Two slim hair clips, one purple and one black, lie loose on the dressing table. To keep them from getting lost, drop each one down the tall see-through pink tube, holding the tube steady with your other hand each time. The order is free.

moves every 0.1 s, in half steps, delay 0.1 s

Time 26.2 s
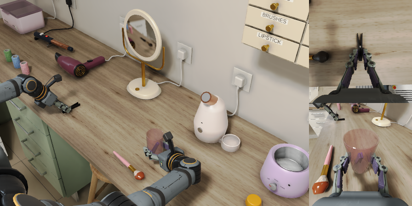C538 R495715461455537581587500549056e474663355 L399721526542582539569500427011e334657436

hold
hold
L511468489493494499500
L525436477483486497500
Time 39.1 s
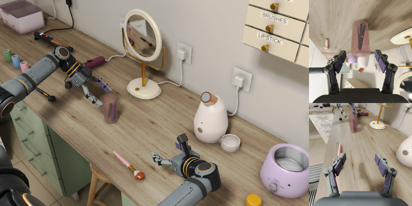C538 R504701443454537581587500549083e472673340 L443696514569570480528500596082e373653450

L448418511500500500500
L455420509
L465434505
L476456502
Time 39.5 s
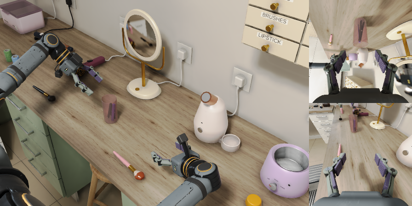C538 R504701443454537581587500549083e472672340 L435684516569570480528500596082e366651452

hold
hold
hold
hold
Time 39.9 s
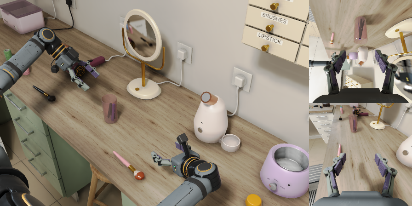C538 R504701443454537581587500549083e472672340 L433680517569569480528500596082e363649453

hold
hold
hold
L501496496
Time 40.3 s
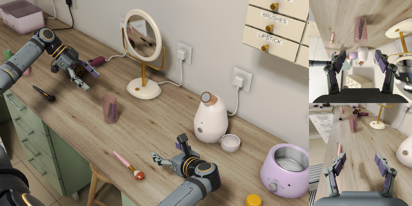C538 R504701443454537581587500549083e472672340 L433680517569569480528500596082e363649453

hold
hold
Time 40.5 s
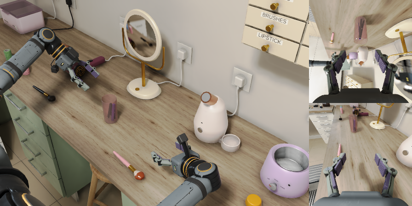C538 R504701443454537581587500549083e472672340 L433680517569569480528500596082e363649453

hold
hold
hold
hold
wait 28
done
